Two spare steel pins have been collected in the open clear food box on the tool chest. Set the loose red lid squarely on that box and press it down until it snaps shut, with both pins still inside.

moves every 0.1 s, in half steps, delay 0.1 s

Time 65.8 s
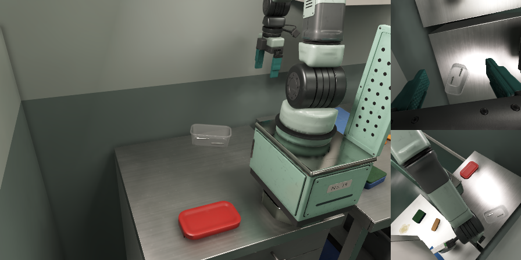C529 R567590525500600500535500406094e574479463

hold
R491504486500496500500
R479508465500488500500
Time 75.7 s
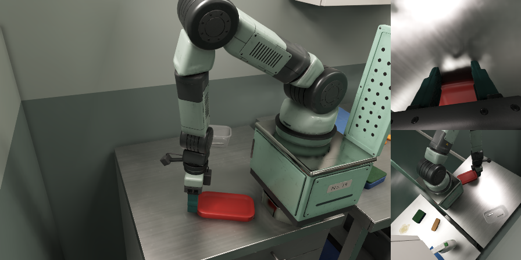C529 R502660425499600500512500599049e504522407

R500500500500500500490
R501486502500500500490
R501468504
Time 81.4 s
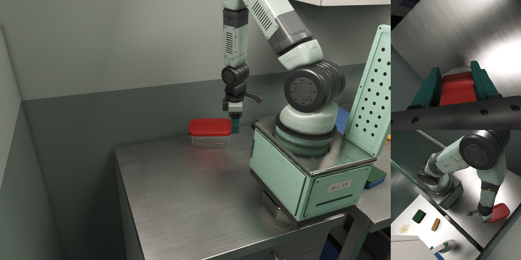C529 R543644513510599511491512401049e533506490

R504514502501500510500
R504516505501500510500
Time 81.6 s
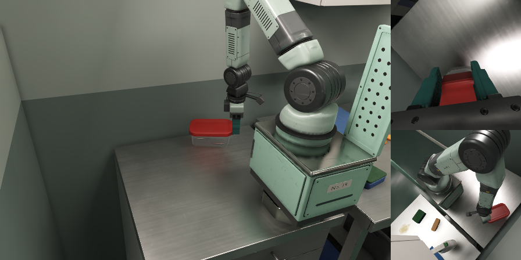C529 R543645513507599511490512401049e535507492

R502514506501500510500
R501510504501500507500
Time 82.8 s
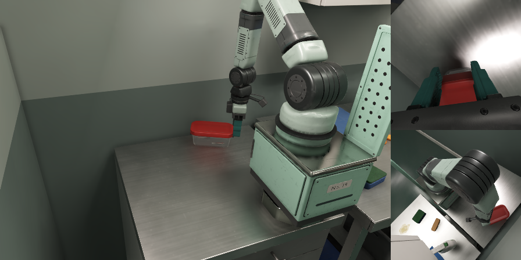C529 R544649515500600500490500401049e550510504

hold
R500500500500500500500
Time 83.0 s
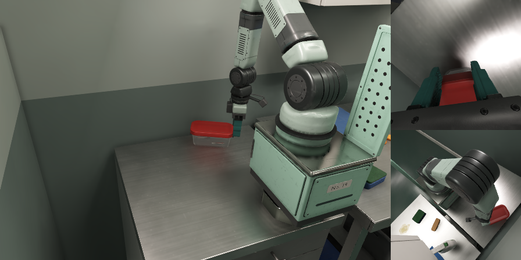C529 R544649515500600500490500401056e550510504

hold
hold
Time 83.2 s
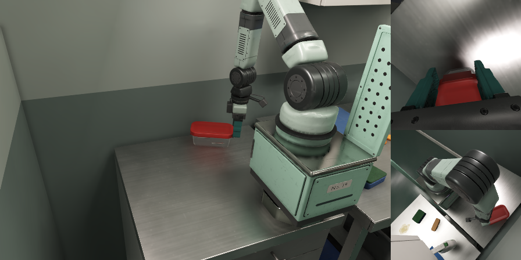C529 R544649515500600500490500401060e550510504

R500486500
R500468500
R492462499
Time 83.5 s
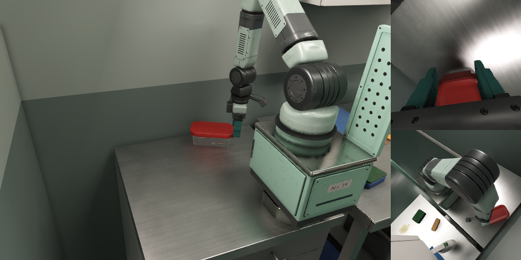C529 R544648515500600500490500401060e550509503

R476468502
R447480505
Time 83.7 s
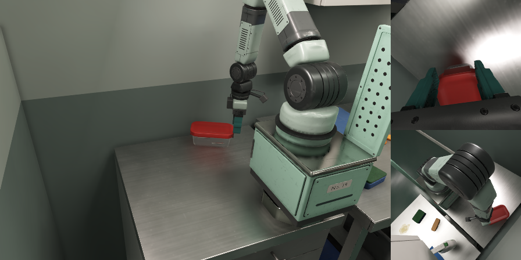C529 R543644515500600500490500401060e552505500

R423490507
R413500508
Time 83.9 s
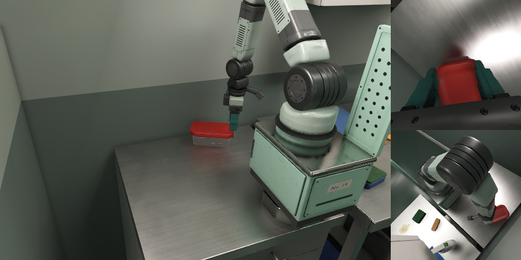C529 R538641515500600500490500401060e550504498

R421510506
R441516505
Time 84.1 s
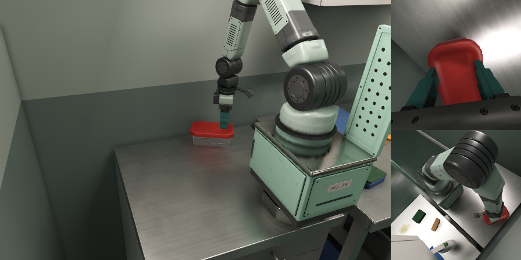C529 R526641516500600500490500401060e542506497

R470520504
R488520502
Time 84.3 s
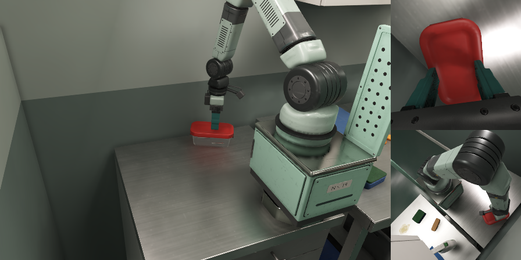C529 R521643517500600500490500401060e539508497

R497514500
R500508500
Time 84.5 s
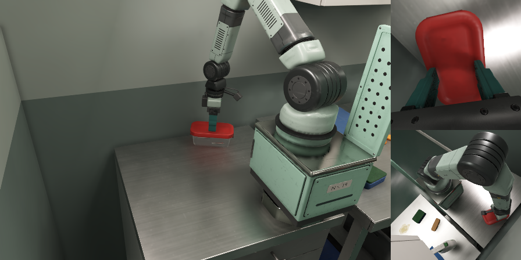C529 R520645517500600500490500401060e538510498

hold
hold
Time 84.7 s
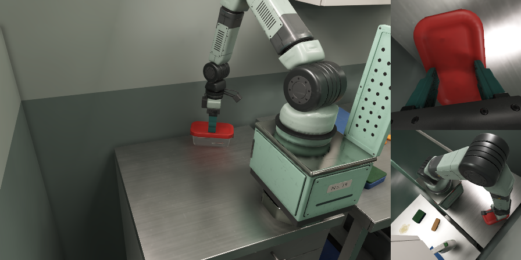C529 R520646517500600500490500401060e538510498

R500508500
R500514500
R500516500
R500518500
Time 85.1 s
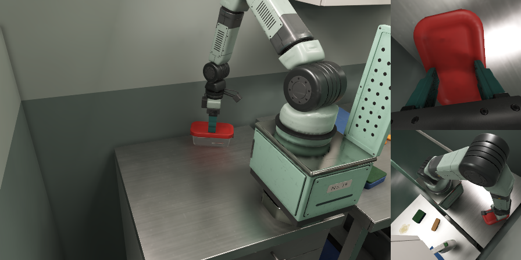C529 R520646517500600500490500401060e538510498

R501518502
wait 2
R501490502500500500534
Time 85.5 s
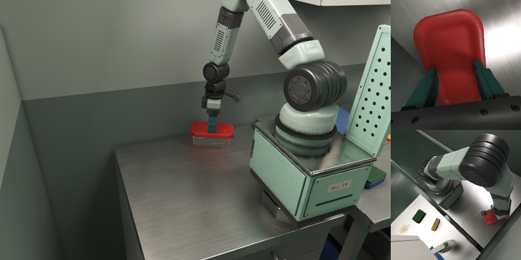C529 R520646517500600500490500401060e538510498

R503460500
R509436498
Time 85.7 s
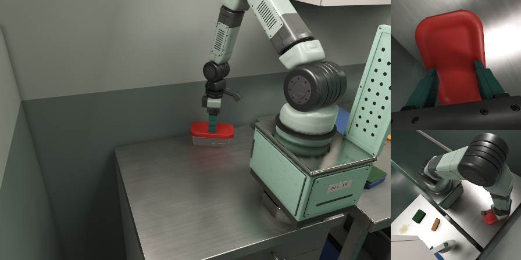C529 R521644517500600500490500401060e539509498

R516426497e538444458
R524428498
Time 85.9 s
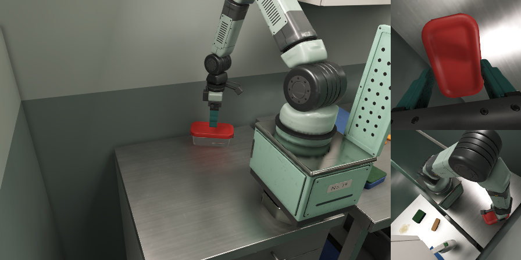C529 R522634517500600500490500401093e544501492

R531432497
R531450497
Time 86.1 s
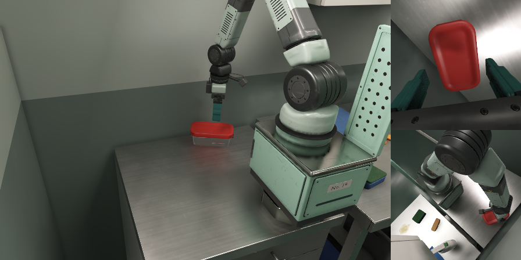C529 R526627516500600500490500401094e550495488

R524466498
R514484498
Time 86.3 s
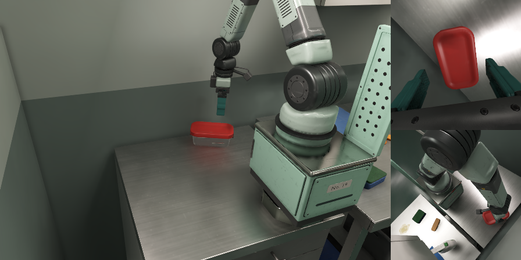C529 R528624516500600500490500401094e552494486

hold
R500500500
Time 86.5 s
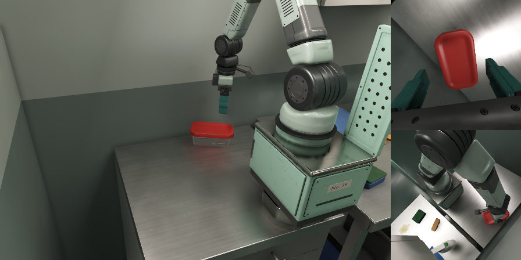C529 R529622516500600500490500401094e554492485

hold
hold
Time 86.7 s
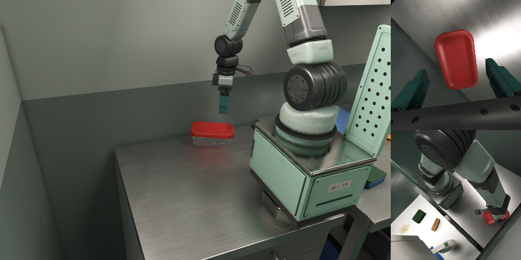C529 R529622516500600500490500401094e554492485

hold
hold
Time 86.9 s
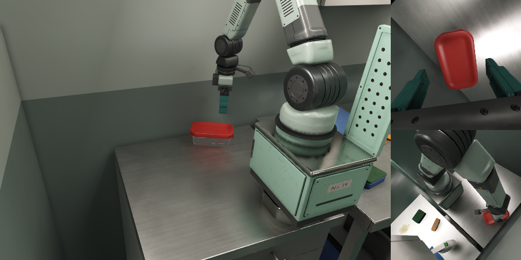C529 R529622516500600500490500401094e554492485

hold
hold
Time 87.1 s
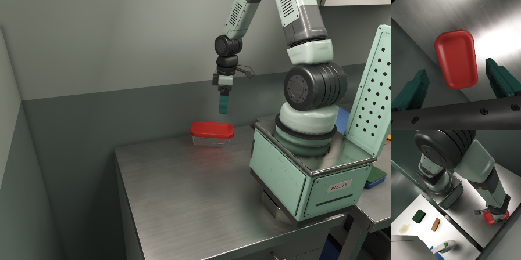C529 R529622516500600500490500401094e554492485

done
